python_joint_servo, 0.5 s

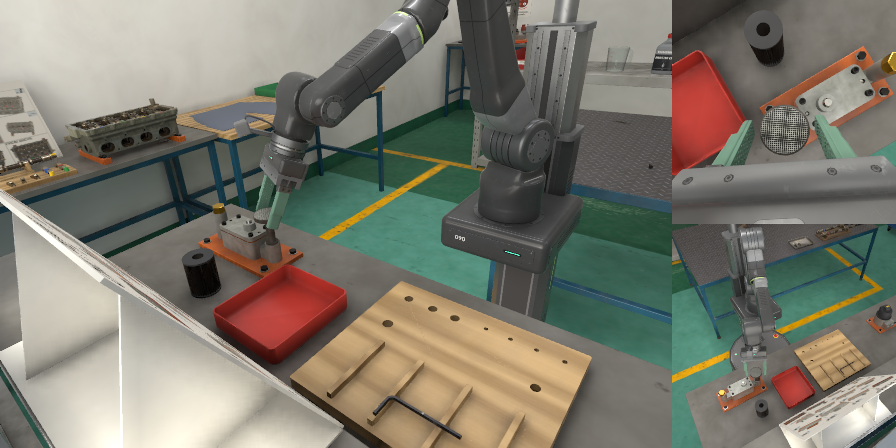R joints 19 35 83 -6 38 12, 597 -263 112, 37 -19 -91, -45 -89 0, 70. Torso joints 441. Base. Camera 1056 329 465, -65 -60 -46, -65 76 -7
arm.servo_j([0.324, 0.604, 1.456, -0.098, 0.660, 0.204])
arm.gripper.move(0.070)
torso.move(0.441)
base.move(0.000, 0.000, 0.000)

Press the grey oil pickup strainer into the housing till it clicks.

arm.servo_j([0.325, 0.565, 1.416, -0.088, 0.740, 0.191])
